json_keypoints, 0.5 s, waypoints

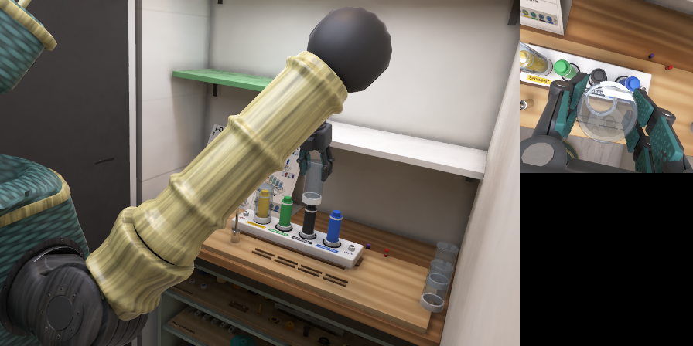R 802 -331 1110, 35 -5 -94, -14 -99 0, 54. Base. Camera -314 -626 1479, 87 36 -33, 41 -91 9
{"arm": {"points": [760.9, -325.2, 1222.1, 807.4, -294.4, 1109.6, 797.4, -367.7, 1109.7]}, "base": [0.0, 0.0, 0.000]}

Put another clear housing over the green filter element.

{"arm": {"points": [810.7, -240.1, 1222.8, 855.3, -210.9, 1110.3, 849.8, -276.8, 1110.5]}}
